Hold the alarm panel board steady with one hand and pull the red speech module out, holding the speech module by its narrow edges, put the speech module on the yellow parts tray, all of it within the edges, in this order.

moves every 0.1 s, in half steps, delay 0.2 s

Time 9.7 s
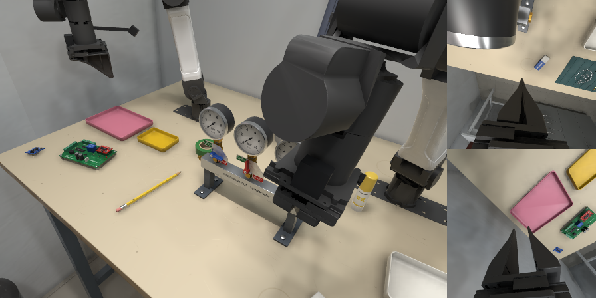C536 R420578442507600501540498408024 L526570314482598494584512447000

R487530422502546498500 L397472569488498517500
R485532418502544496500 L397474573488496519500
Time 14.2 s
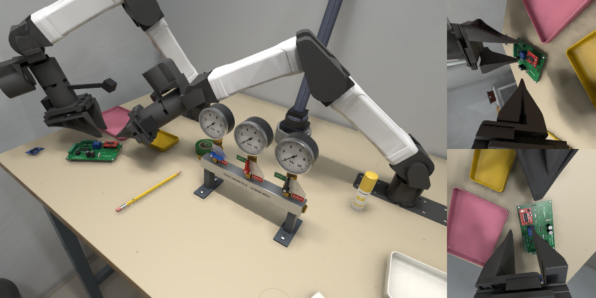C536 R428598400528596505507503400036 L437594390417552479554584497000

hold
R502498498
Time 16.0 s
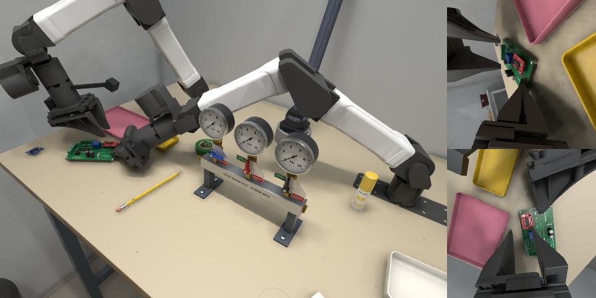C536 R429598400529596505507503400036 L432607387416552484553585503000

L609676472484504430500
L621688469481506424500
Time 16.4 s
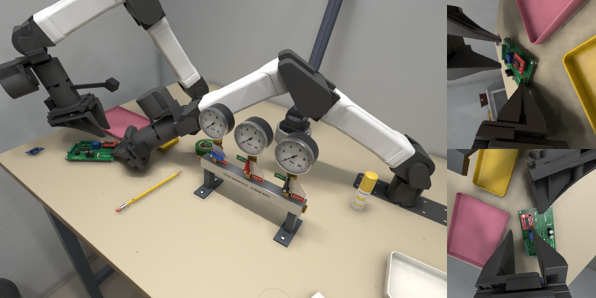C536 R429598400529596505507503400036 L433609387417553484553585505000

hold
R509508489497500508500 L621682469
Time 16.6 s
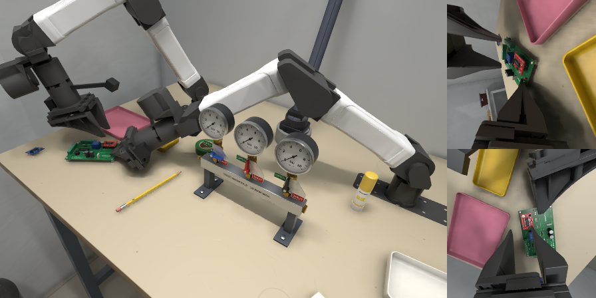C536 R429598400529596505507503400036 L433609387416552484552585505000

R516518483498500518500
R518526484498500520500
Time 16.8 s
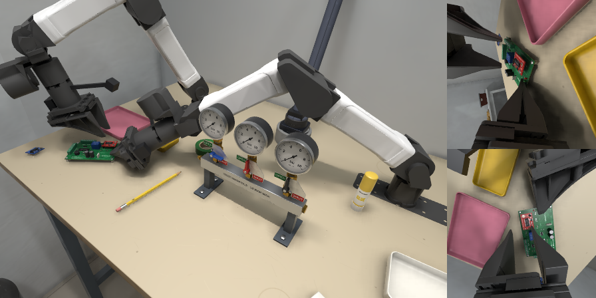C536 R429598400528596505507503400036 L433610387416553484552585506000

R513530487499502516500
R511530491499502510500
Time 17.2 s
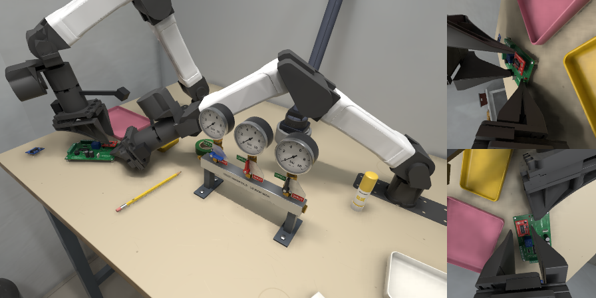C536 R432603397518598504507503400036 L433610387416552484552585506000

hold
hold
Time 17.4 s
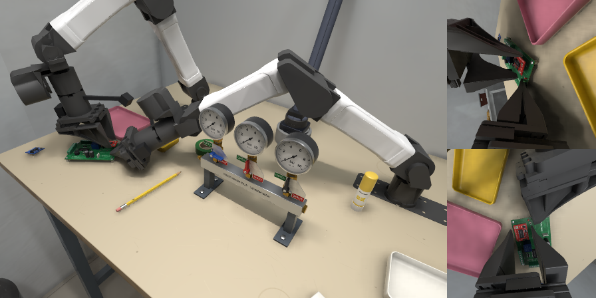C536 R432605397517598504507503400036 L433610387416552484552585506000

hold
R494500501502500504496
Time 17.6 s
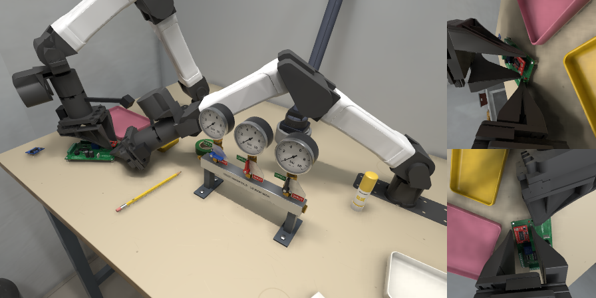C536 R433606397518598504507503400036 L433610387416552484552585506000

R488500501504500504483
R490500501504502504500
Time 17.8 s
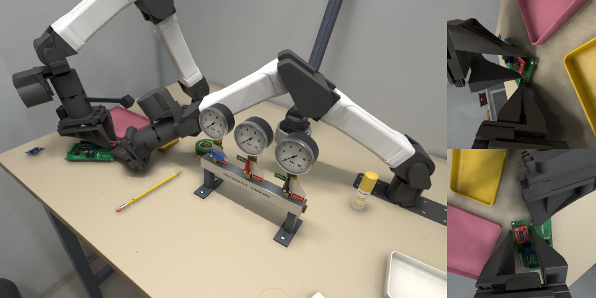C536 R432606397517598504507503400033 L433610387416552484552585506000

R492500499502502504492
R492500499
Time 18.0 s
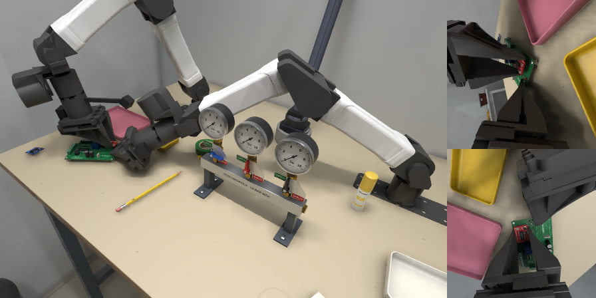C536 R432606398517598505507504400024 L433610387416552484552585506000

hold
R492496499
R492490499
R492484499
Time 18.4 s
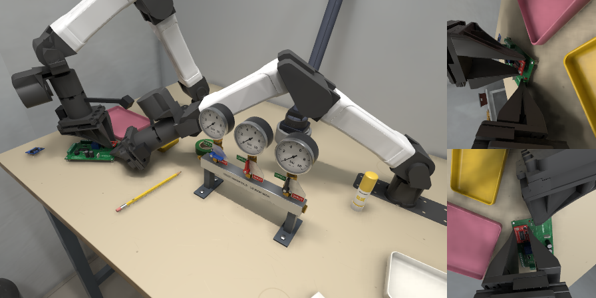C536 R432606398517598505506504400024 L433610387416552484552585506000

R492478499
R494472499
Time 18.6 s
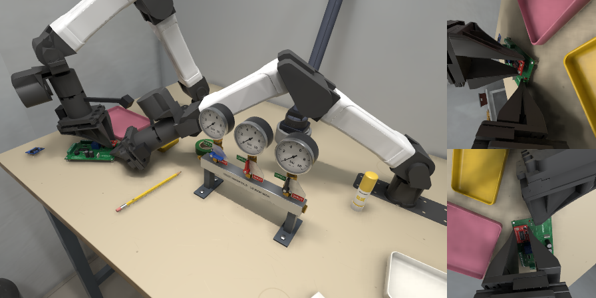C536 R432605398517598505506504400024 L433610387416552484552585506000

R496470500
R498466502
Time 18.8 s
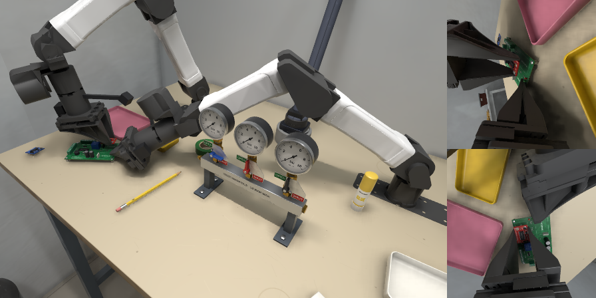C536 R432603397516599505506504400024 L433610387416552484552585506000

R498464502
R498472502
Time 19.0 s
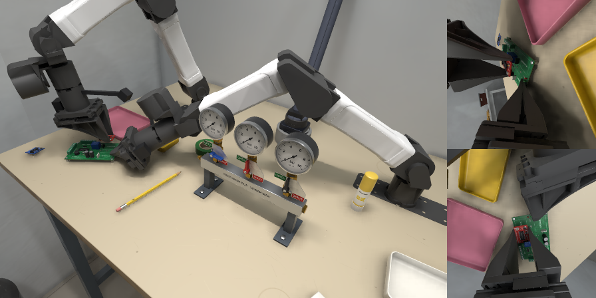C536 R432600397516599505506504400025 L433610387416552484552585506000

hold
hold
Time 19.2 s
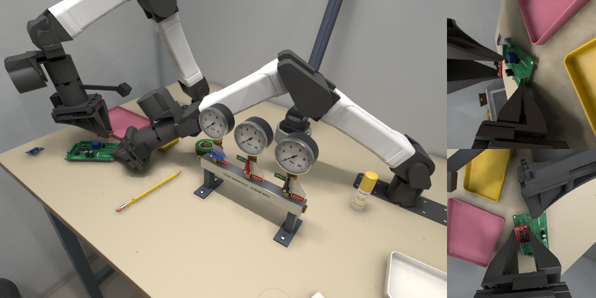C536 R431597397516599505506504400024 L433610387416552484552585506000

hold
L599648473480506432500
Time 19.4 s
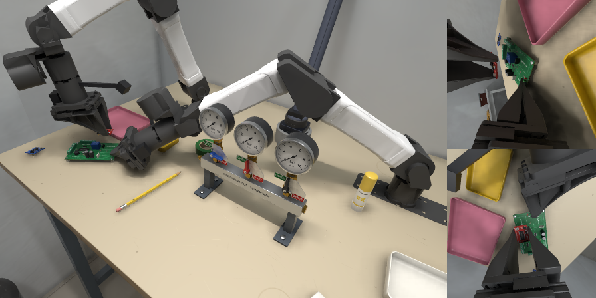C536 R431596397516599505506504400024 L432608387416551484551586506000

L577616475483506444500
L556584479486504457500
L540558482487504467500
L519528486490502479500
L505498490493502489500
L511480493493502491500
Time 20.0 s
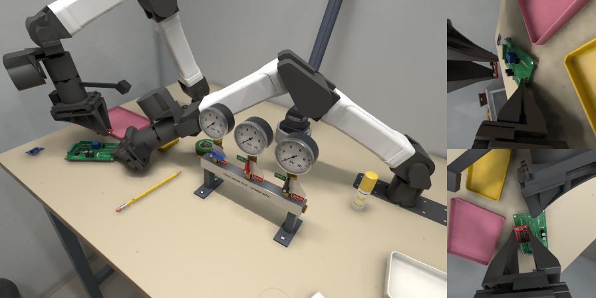C536 R431596397516599505506504400024 L432606387415551484550586506000

R501498506 L522464498
R512494521502508502500 L535462509494500497500
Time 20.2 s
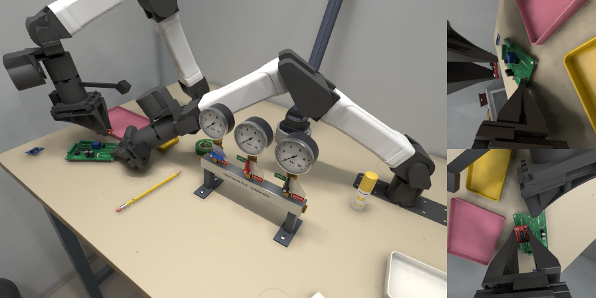C536 R431596397516599505506504400024 L432605387416551484551586506000

R529490539500514502500 L542470524493500505500
R549488555500524502500 L559480532495500510500
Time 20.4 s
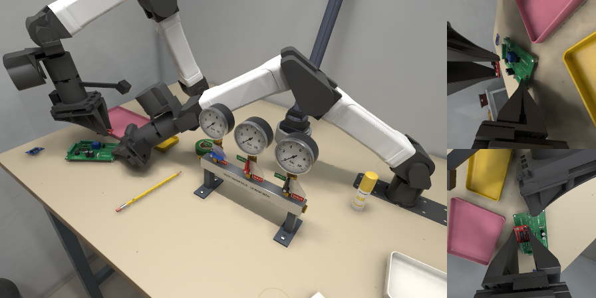C536 R432596398515599505506504400024 L434602387417553483553585504000

R565490560498530502500 L581478540495500514500
R580498549498534502500 L595470535497500516500
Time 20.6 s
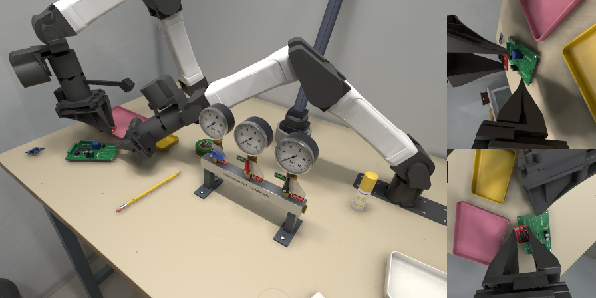C536 R435595402515599504501504400024 L438600389416551482551586503000

R587506532496534502500 L602468525498500518500
R583512514496530502500 L603470519501502516500
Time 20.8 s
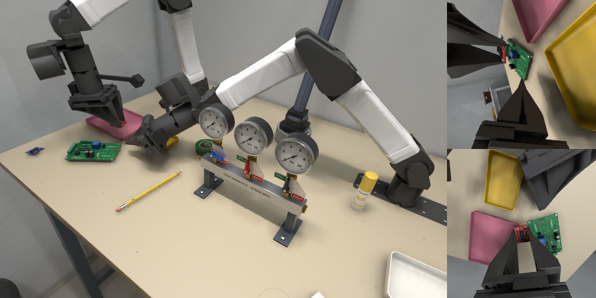C536 R441594408515599502491504400024 L446598393414547482548588501000

R572514501498526502500 L601476515499502512500
R559516493498520502500 L593480517
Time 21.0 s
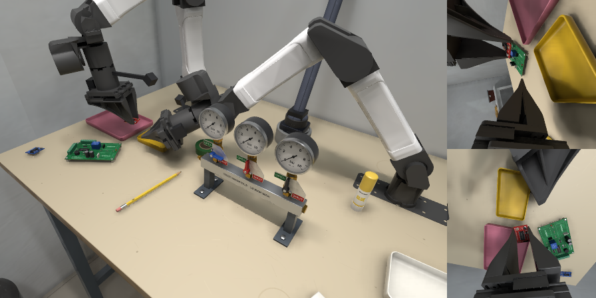C536 R450595410514599500480502402024 L456595396411543482543590501000

R545514490498516500500 L583482516498498504514
R527508492 L571480515
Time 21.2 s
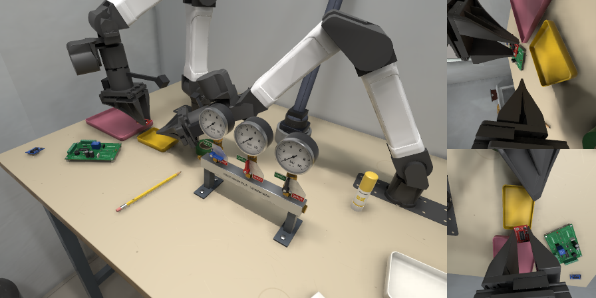C536 R456597410513599498473502404024 L465593397410540483540591500000

R512502495 L557480513500498504500
L533482509
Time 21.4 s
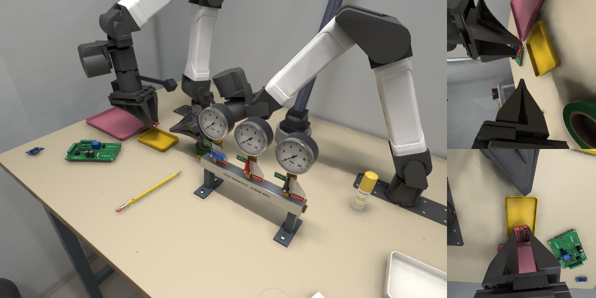C536 R460598409513599497469501405024 L473592399410539483540592499014

L514490503
hold
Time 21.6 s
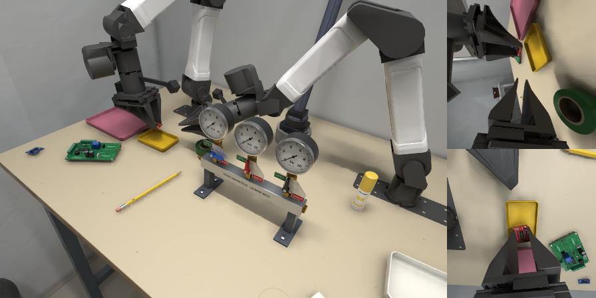C536 R460598409513599497468501405024 L478591400409539482539592499014

hold
hold
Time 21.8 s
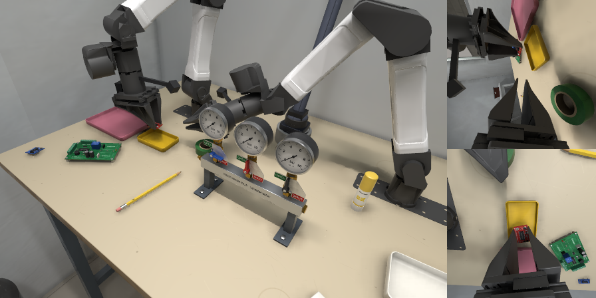C536 R460598409513599497468501405024 L479590400409539482539592499014

R508514497498500500500
R514530495
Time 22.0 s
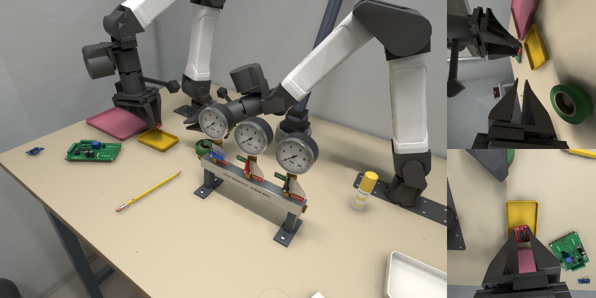C536 R460598409513599497468501405024 L479590400409539482539592499014

R516540495498498500500
R512542495
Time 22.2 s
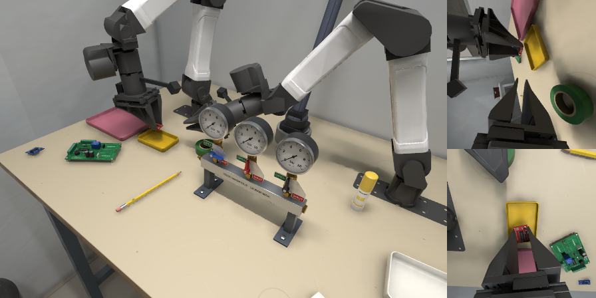C536 R462601409513599497469501405024 L479590400409539482539592499014

R509536495
R504528496
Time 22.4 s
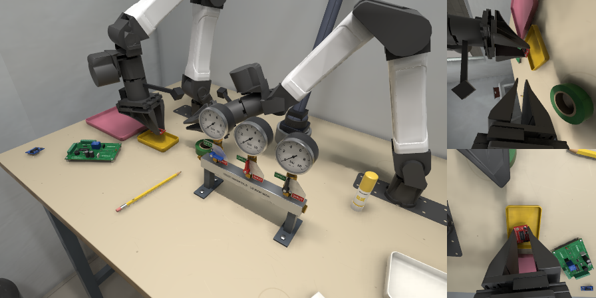C536 R463604409513599497470501405024 L479590400409539482539592499014

R502518498
hold
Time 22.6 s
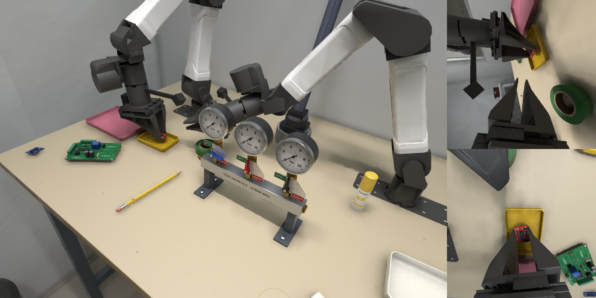C536 R463607409513599497470501405024 L479590400409539482539592499014

hold
hold
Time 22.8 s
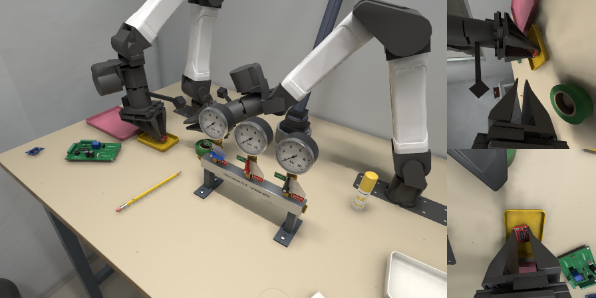C536 R463608409513599497470501405024 L479590400409539482539592499014

R500500498500500498510
R500500498500500498509
R500500496498500500500
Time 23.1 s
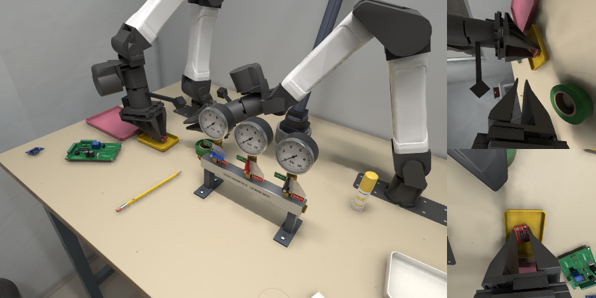C536 R463608409513599497470501405024 L479590400409539482539592499014

hold
R500498498
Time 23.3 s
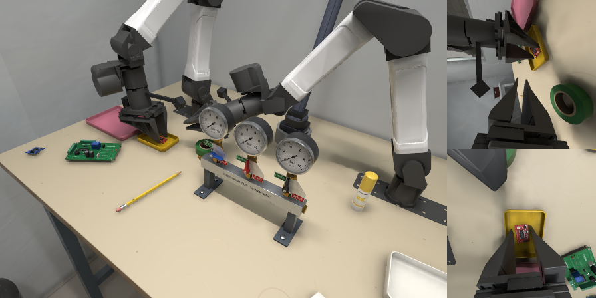C536 R463608409513599497470501405033 L479590400409539482539592499014

R502482498
R502464498
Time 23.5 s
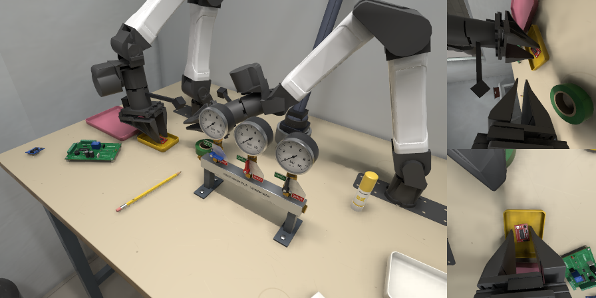C536 R463608409513599497470501405033 L479590400409539482539592499014

R500438498
R500422500500500498537
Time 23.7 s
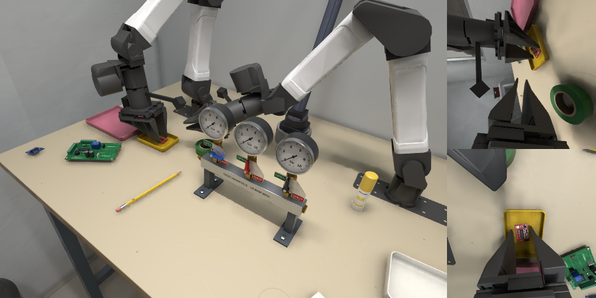C536 R463607409513599497470501405033 L479590400409539482539592499014

R502416500
R502424498
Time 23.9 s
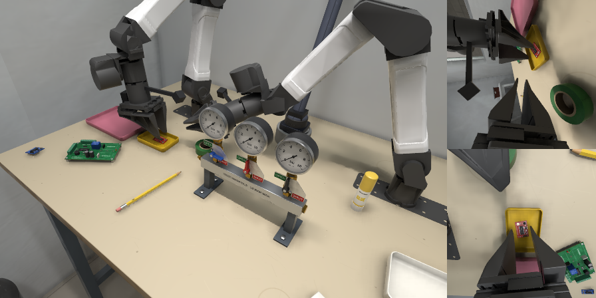C536 R463601408513599496470500405033 L479590400409539482539592499014

R502448498
hold
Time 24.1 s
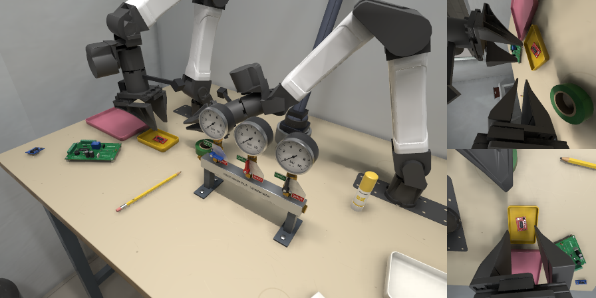C536 R463593408513599497470501405069 L479590400409539482539592499014

R502492500
hold
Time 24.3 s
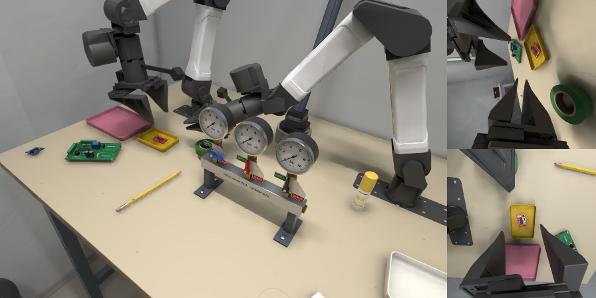C536 R463589408513599497470501405070 L479590400409539482539592499014

R502498498498500500500
hold
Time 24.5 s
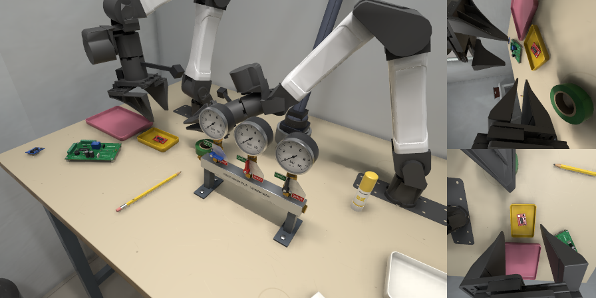C536 R463589408514599497470501405070 L479590400409539482539592499014

R502498500
hold
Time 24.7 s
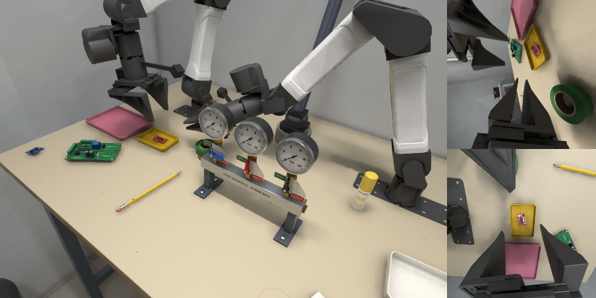C536 R463588408513599496470501405070 L479590400409539482539592499014

hold
hold
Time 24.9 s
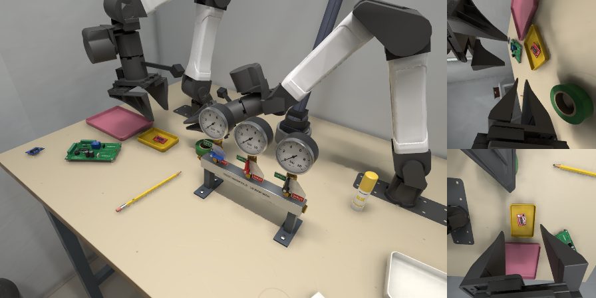C536 R463588408513599496469501405070 L479590400409539482539592499014

hold
hold
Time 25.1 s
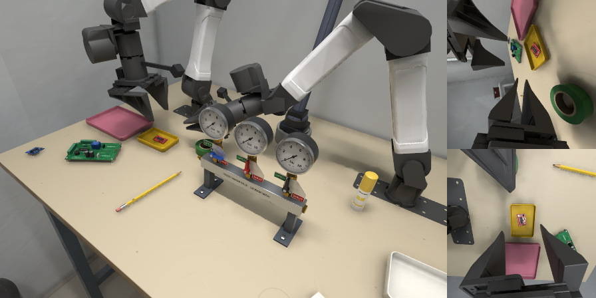C536 R463588408513599496469501405070 L479590400409539482539592499014

hold
hold
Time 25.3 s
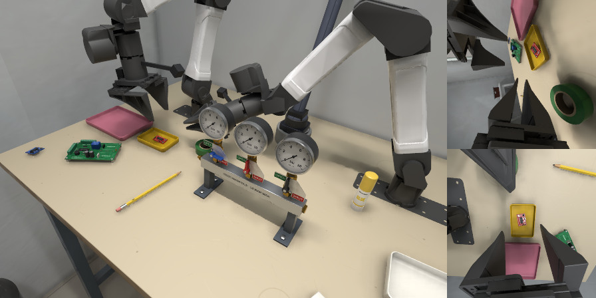C536 R463588408513599496469501405070 L479590400409539482539592499014

hold
